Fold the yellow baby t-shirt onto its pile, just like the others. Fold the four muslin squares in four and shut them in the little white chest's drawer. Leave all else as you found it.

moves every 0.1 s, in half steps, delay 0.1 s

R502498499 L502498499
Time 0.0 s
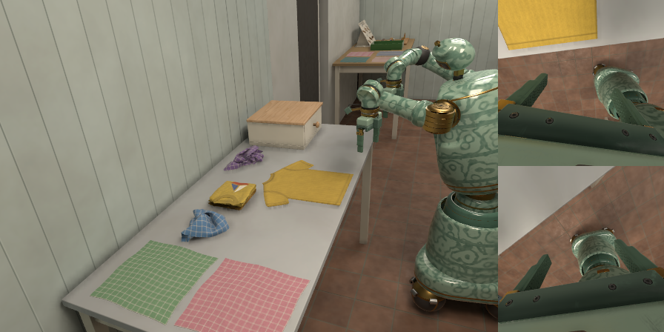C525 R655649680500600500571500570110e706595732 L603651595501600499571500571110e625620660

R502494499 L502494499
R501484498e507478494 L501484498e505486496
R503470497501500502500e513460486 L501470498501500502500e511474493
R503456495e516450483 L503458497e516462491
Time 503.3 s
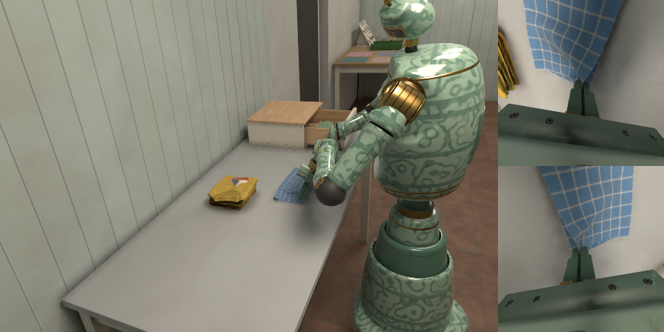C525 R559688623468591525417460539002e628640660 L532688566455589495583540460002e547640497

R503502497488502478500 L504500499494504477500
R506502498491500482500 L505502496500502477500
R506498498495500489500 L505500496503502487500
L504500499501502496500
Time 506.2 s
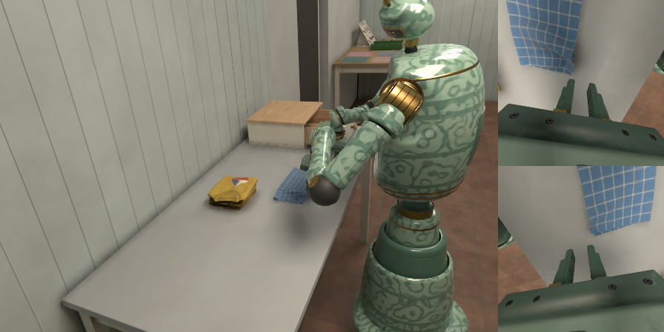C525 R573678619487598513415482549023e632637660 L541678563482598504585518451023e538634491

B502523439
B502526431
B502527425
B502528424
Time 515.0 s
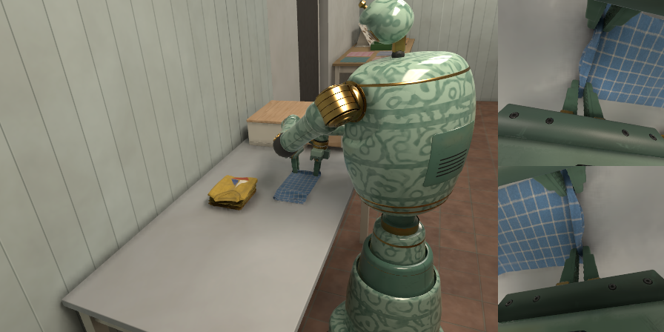C525 R556691619486599495542510590009e636642616 L534692630503599487455490411011e521629566

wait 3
R499502498504500499500 L499502496501500498500
R499500498508500498500 L498496494505498496500
R499494496512502497500 L498490494509498494500
R501488496514502496500 L497486497511498493500
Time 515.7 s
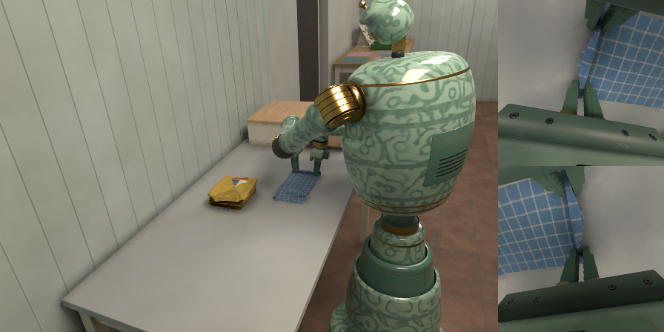C525 R556691619488599501543504590009e635642615 L534691629507599492456496410011e518630563

R500484494514500496500 L499482496512500492500
R499480496513500494500 L499476496512498492500
R498474494511502495500 L498470494509498494500
R498468492 L498466492
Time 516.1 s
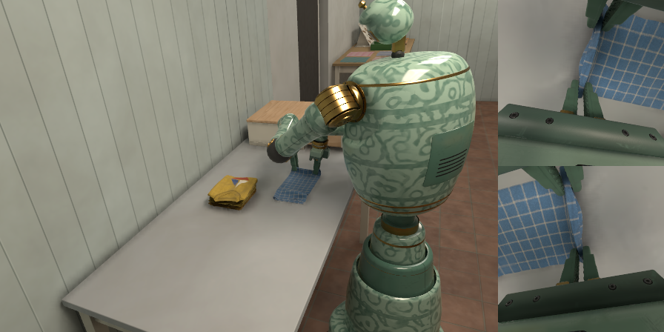C525 R556687618491599509544496590009e633641615 L534687629511599499457504410011e514631558

R498466492502500499500 L497464490
R498464494 L498464492
R496466495 L496466493
R496468495 L496468495
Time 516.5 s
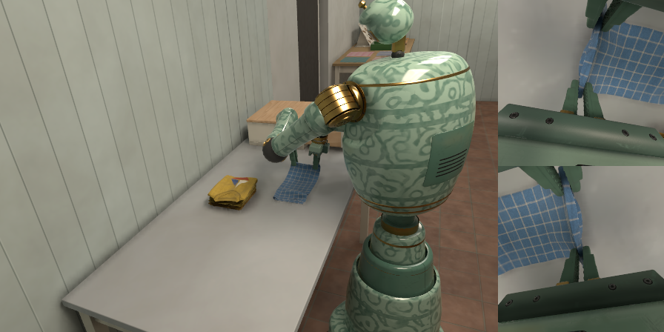C525 R555680617491599510544495590009e631640616 L533679627511599499457505410011e510629557

R498472494 L499474496
R499476496 L499478496
R499486498
hold
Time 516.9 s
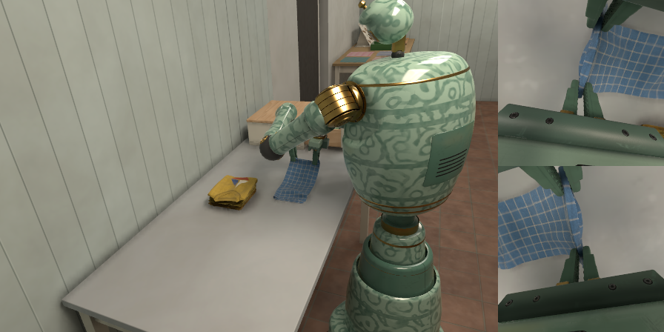C525 R555675616491599510544495590009e630638616 L532675627512599499457504410011e508627557

L502500499
hold
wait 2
R498482494 L498482494
R497464490 L495464491
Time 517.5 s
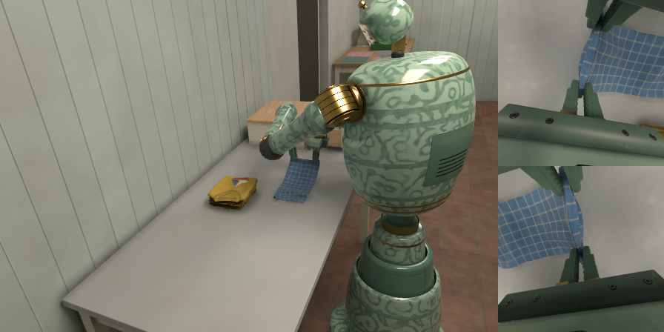C525 R555675616492599510544495590009e629638616 L533675627512599499457504410011e508626557

R495454489 L495454489
R495450489 L495452489
R495446489498500501500e482460532 L495446489498502501500
R495442489e483448544 L493442489
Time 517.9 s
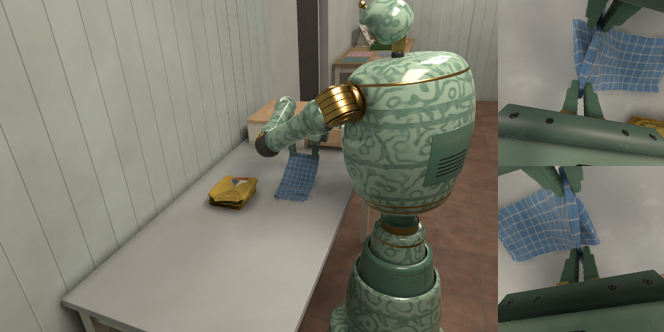C525 R554665614491599510544495590009e626633620 L531665625511599500457505410011e503621557

R495438489e483434550 L495438489
R495434491498500501500e482430546 L493436489
R494430493e481434536 L494430491498500501500
R494428493496500501500 L494428491
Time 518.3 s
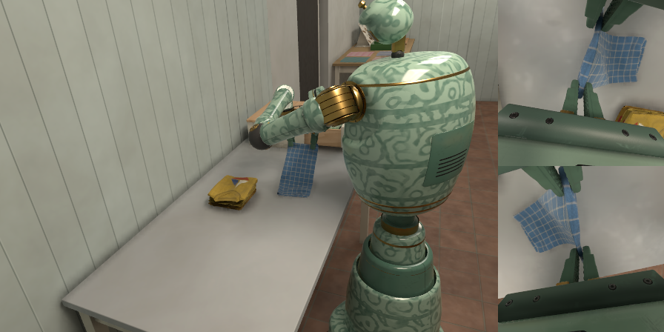C525 R552652612490599509544496590009e622619630 L530652623511599499456504410011e498612558

R495428491 L495426491497500503500
R496424493 L496424493
R494424493498500501500e482434517 L494424493496500501500
R495422495496500501500e485438512 L495424495
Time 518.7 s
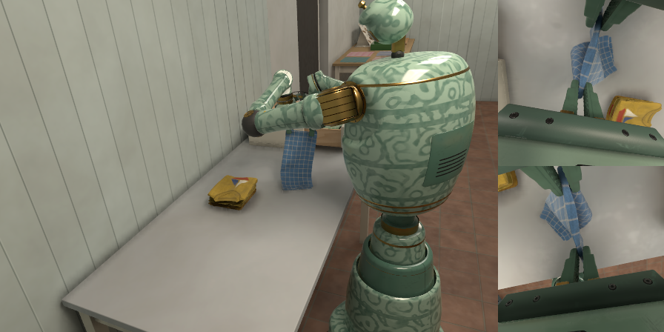C525 R551636611490599508544498590009e618605635 L529636621510599498456502410011e494599560

R497424497e489432513 L495424497496500501500
R498424499498500501500e494418516 L497424497
R498426501 L498426499
R499426502 L498428501
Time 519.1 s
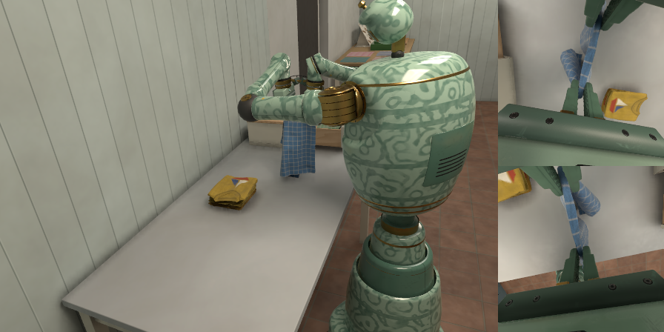C525 R550618610489599506544500590009e617589637 L528618621510599496456501410011e492586562

R501428502 L499428502e504432507
R501432504 L501432504e505432505
R501436504 L501436504e506432500
R501440504 L501440504
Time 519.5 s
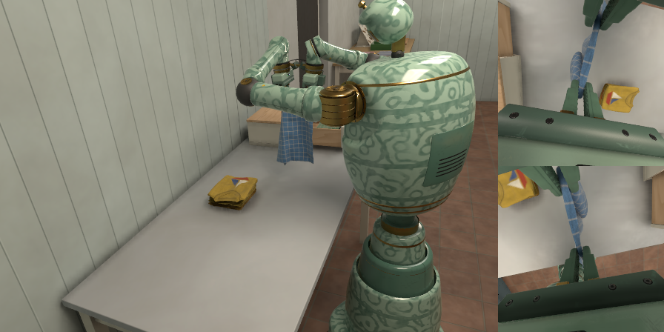C525 R550604611489599505544500590009e617576637 L528604622510599496456501410011e493572562

R501442504 L501442504
R504446505e509442495 L502446506
R504452505 L502452506
R504458505 L504460505
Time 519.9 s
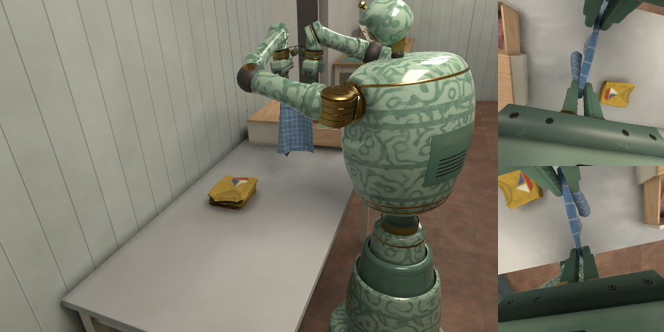C525 R550593612489599506544500590009e618565636 L528593623510599496456501410011e496562563

R501476502 L502476501499500502500
hold
R500500500 L500498500500500500500
hold
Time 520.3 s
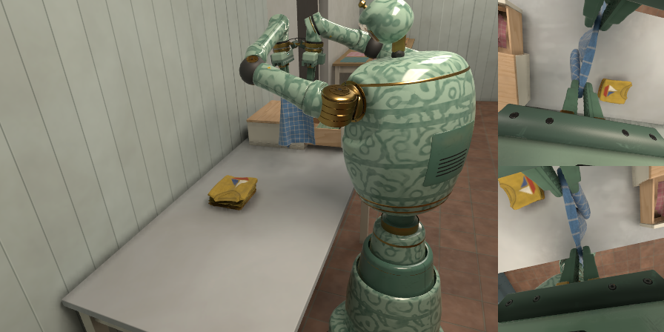C525 R550589613489599505544500590009e618562636 L528589624509599496456500410011e497559563

hold
hold
hold
hold
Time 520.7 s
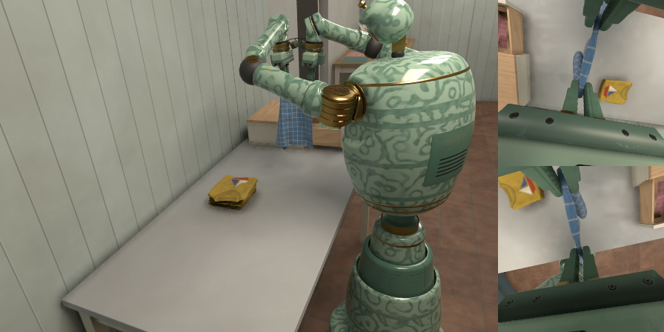C525 R550589613489599506544500590009e618562636 L528589624510599496456500410011e497560563

hold
hold
hold
hold
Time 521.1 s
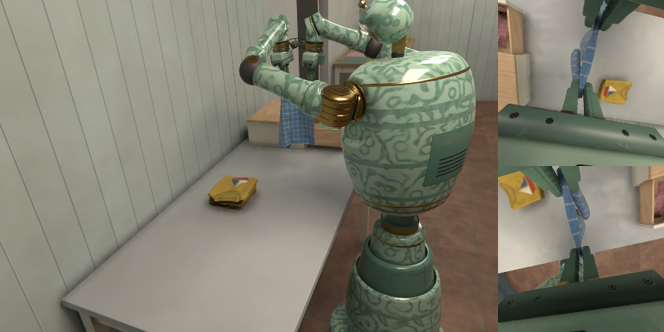C525 R550589613489599506544500590009e618562636 L528589624510599496456500410011e497560563

hold
hold
hold
hold
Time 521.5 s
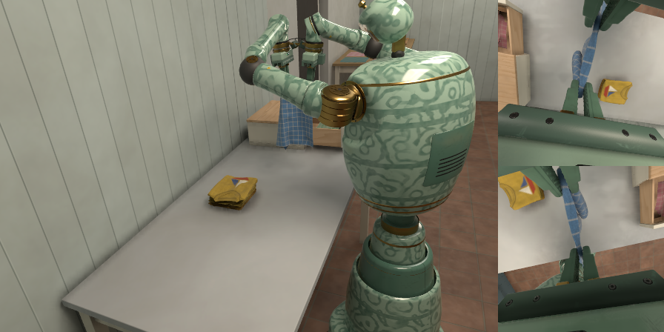C525 R550589613489599505544500590009e618562636 L528589624510599496456500410011e497560563

hold
hold
hold
hold
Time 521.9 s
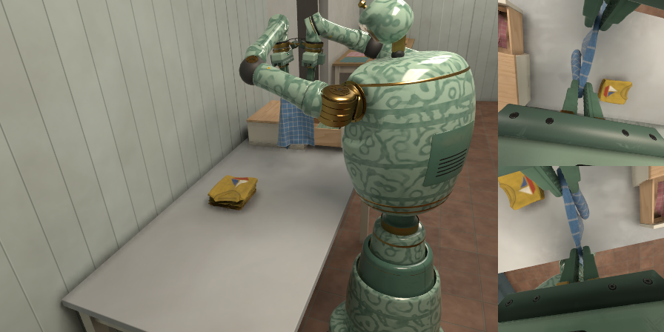C525 R550589613489599505544500590009e618562636 L528589624510599496456500410011e497560563

hold
hold
hold
hold
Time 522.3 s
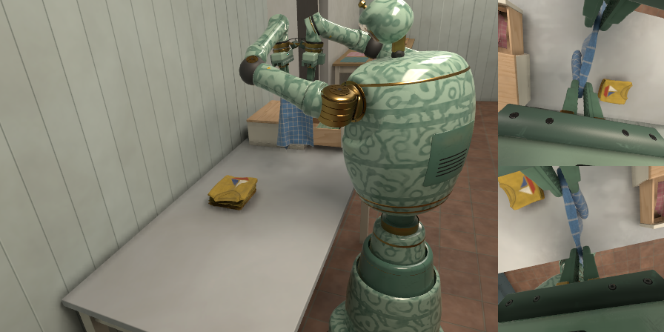C525 R550589613489599506544500590009e618562636 L528589624510599496456500410011e497560563

hold
hold
hold
hold
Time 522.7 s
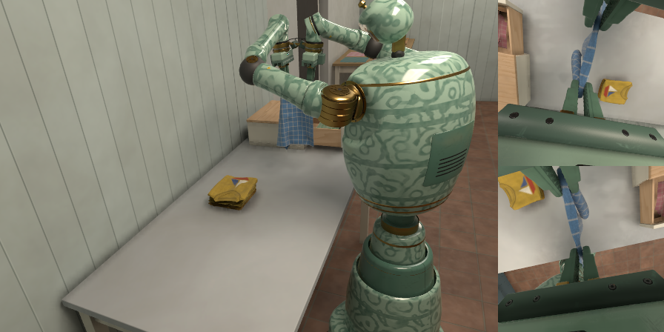C525 R550589613489599506544500590009e618562636 L528589624510599496456500410011e497560563

hold
hold
hold
hold
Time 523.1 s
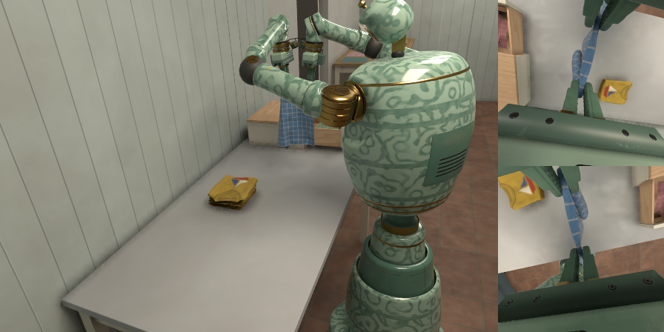C525 R550589613489599506544500590009e618562636 L528589624510599496456500410011e497560563

hold
hold
hold
hold
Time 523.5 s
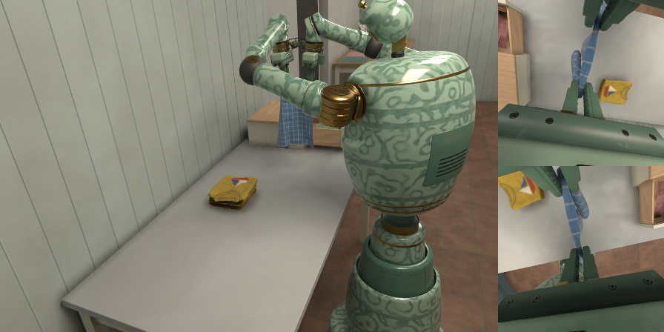C525 R550589613489599506544500590009e618562636 L528589624510599496456500410011e497560563

hold
hold
hold
hold
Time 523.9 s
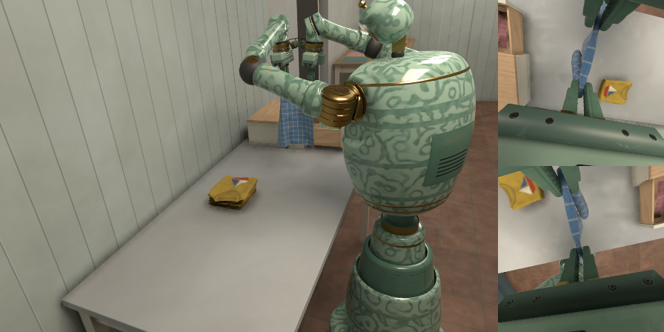C525 R550589613489599506544500590009e618562636 L528589624510599496456500410011e497560563

hold
hold
B500498505
B500494516
B500489530
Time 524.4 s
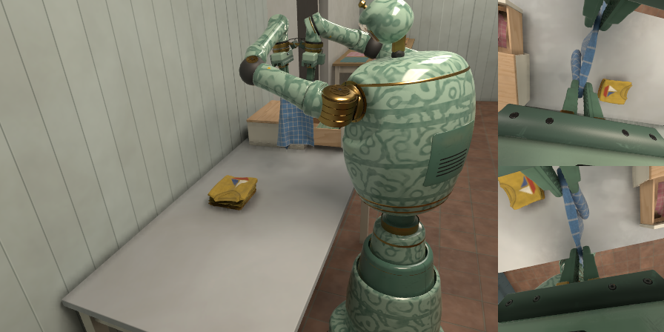C525 R549589612489599505543500591009e617562636 L527589622510599496458500409011e498560561

B500485543
B500481554
B500477563
B501474570
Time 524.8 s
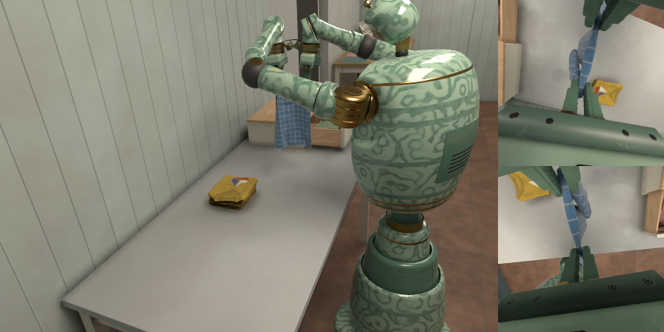C525 R544589604488599503526500597009e608562639 L520589610510599498475500403011e501560547

B501473576
B501472578
L499500498 B501472577
B501473574
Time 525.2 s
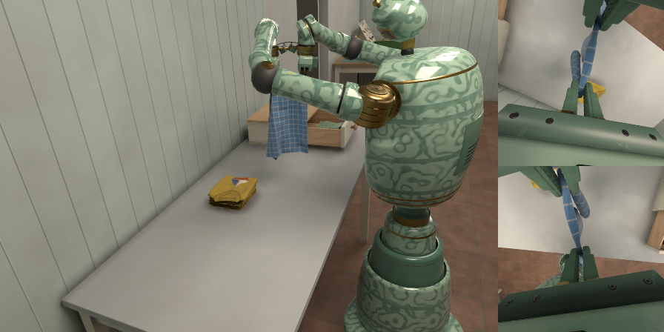C525 R539589593488599501504500600009e594562641 L515589593511599500497501400011e510560528

B501476568
B500479560
B500482550
B500486538
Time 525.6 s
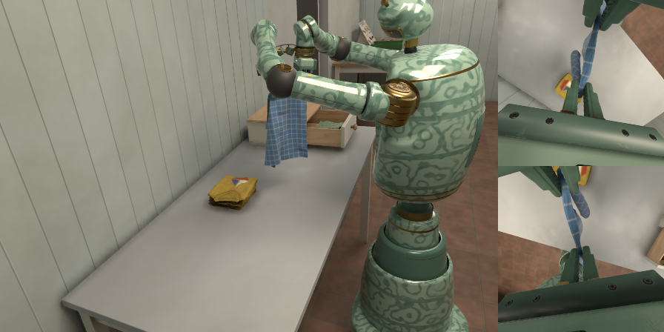C525 R537589583488599498487500599008e582562640 L513589580510599502514501401011e520560514

B500491525
B500496511
hold
hold
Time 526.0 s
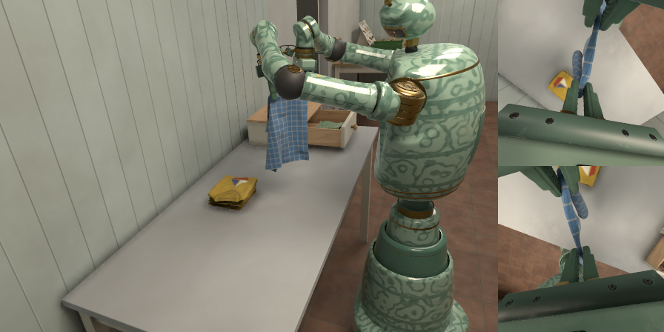C525 R537589582488599498484500599008e579562640 L513589577510599502517500401011e523560510

hold
hold
hold
hold
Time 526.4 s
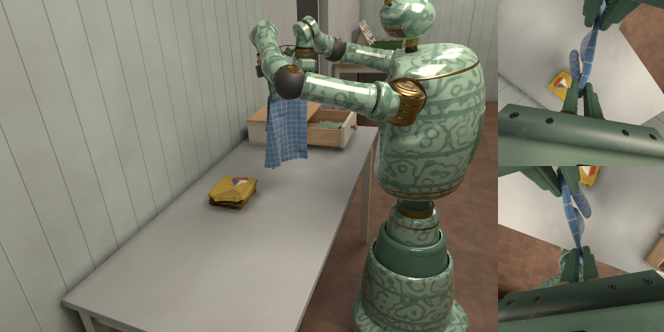C525 R537589582488599498484500599008e579562640 L513589578510599502517500401011e523560511

hold
hold
hold
hold
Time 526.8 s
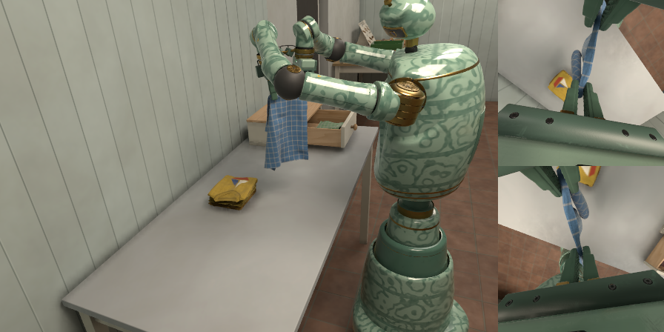C525 R537589582488599498484500599008e579562640 L513589578510599502517500401011e523560511

R501498504500494500500 L504504499501494496500
R503498510501488498500 L506508500502488493500
R504498514501484498500 L508512500504484491500
R502498514501482498500 L509514502505484488500
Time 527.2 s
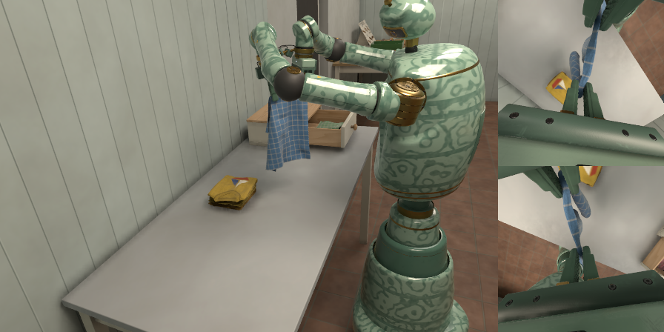C525 R537589584489599497475500597008e579563641 L514591578515599505525501403011e522561509

R502498516501482498500e505494511 L511514501505482486500
R502498516501480498500e508492514 L511514503505480486500
R503498518501480498500e508492514 L513516503505480486500
R503498518501478496500e508490512 L514514505505478486500
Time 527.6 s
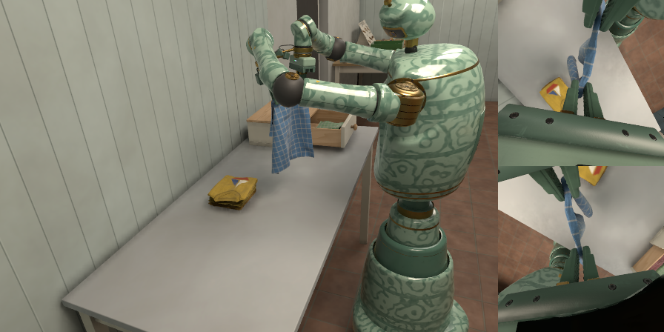C525 R538589588492600497461500592008e581562644 L516595578524596511539501408011e521565507

R503498518501476496500 L516516504506476484500
R501496520503476497500 L516516506508476485500
R501498520503476497500e507490511 L519518507510476485500
R501498520503474497500e507488511 L521518509510476485500
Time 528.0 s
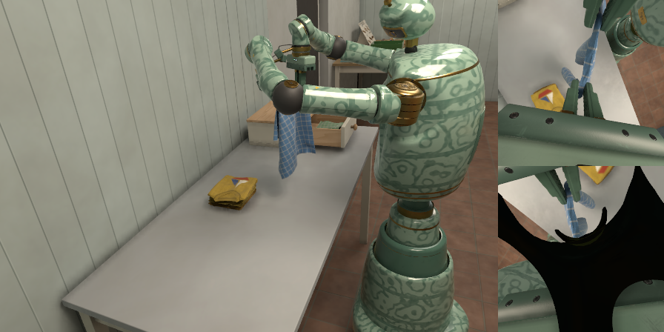C525 R538589591495600497447500585008e582560646 L519598580531593520553501415011e521570503

R501498520503474497500e507494511 L522516511510474485500
R499498521503474497500e506492509 L522516513511474487500
R499498521503474497500e506490507 L523516515513474486500
R501496520503474497500e506494509 L523514515513474486500
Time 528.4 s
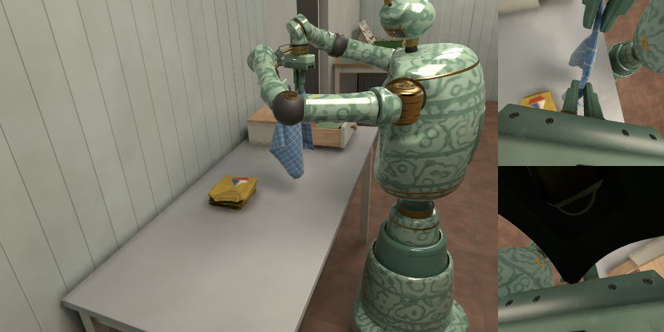C525 R538589596498600498430500571008e584559648 L524602583535587535570501429011e520576497

R501498520503474497500e506494509 L523514517513474488500
R501496518503476497500e505490505 L522512519516476489500
R501498518504476499500e506492507 L524512518516476489500
R501498518504476499500e508490508 L522512521513476488500
